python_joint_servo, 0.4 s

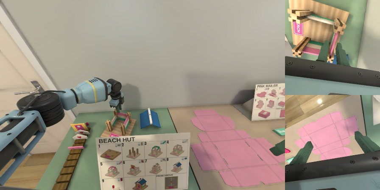R joints 11 80 28 122 92 -112 30, 324 -469 333, 1 -1 -100, 1 100 -1, 110. L joints 101 24 -97 57 90 -78 -66, 619 218 151, 0 -1 -100, 99 -16 0, 20. Torso joints 470. Base. Head 5 38. Camera 158 7 661, 79 7 -62, 9 -100 0
right.servo_j([0.191, 1.401, 0.482, 2.135, 1.605, -1.954, 0.525])
right.gripper.move(0.110)
left.servo_j([1.756, 0.422, -1.693, 1.001, 1.570, -1.354, -1.151])
left.gripper.move(0.020)
torso.move(0.470)
base.move(0.000, 0.000, 0.000)
head.move(0.088, 0.663)

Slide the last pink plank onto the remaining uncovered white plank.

right.servo_j([0.190, 1.400, 0.483, 2.135, 1.604, -1.955, 0.524])
left.servo_j([1.767, 0.744, -1.691, 1.416, 1.520, -1.356, -0.976])
